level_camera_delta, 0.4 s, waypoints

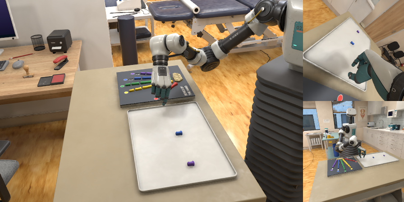R 14 598 983, -13 99 -1, 13 0 -99, 12, tips 15 28 124, 15 65 126, 6 44 75, -10 40 66, -21 39 59. Base. Camera 1458, -3 52 85, 100 6 0

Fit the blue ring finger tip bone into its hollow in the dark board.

R549511351499499504499t501500500i500501500m500500500r500500500l500500500 B500500500
